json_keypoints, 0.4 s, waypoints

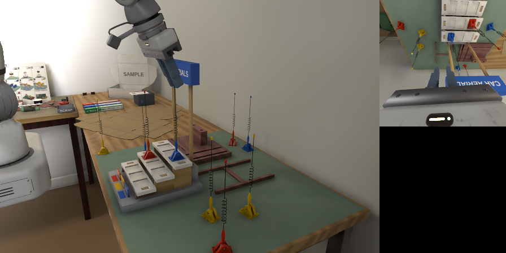R 466 -303 326, 42 0 -91, -1 100 0, 17. Base. Camera 159 -866 431, 50 80 -33, 85 -53 -1
{"arm": {"points": [415.9, -303.2, 434.8, 466.4, -321.3, 325.9, 466.2, -284.6, 325.9]}, "base": [0.0, 0.0, 0.000]}

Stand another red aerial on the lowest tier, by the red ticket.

{"arm": {"points": [423.2, -441.6, 399.2, 425.0, -460.0, 279.2, 426.6, -423.3, 279.3]}, "base": [-0.1, 0.0, 0.000]}
